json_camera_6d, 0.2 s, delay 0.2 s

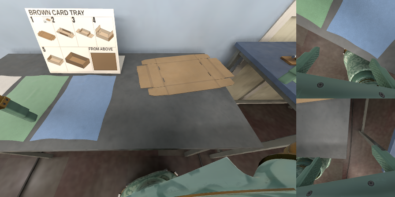R 414 -66 263, 0 58 81, 96 -24 17, 110. L -365 63 248, 0 58 81, 96 -24 17, 110. Base. Head -17 54. Camera 398, 0 -58 -81
{"right": {"position": [0.414, -0.066, 0.263], "rotation": [-0.293, -0.777, 0.558, 0.956, -0.239, 0.170], "gripper": 0.110}, "left": {"position": [-0.365, 0.063, 0.248], "rotation": [-0.294, -0.777, 0.557, 0.956, -0.240, 0.171], "gripper": 0.110}, "base": [0.000, 0.000, 0.000], "head": [-0.298, 0.949]}

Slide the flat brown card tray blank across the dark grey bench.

{"right": {"position": [0.417, -0.066, 0.264], "rotation": [-0.293, -0.778, 0.556, 0.956, -0.236, 0.173], "gripper": 0.110}, "left": {"position": [-0.362, 0.062, 0.247], "rotation": [-0.294, -0.777, 0.556, 0.956, -0.237, 0.174], "gripper": 0.110}, "base": [-0.016, -0.070, -0.133], "head": [-0.298, 0.949]}
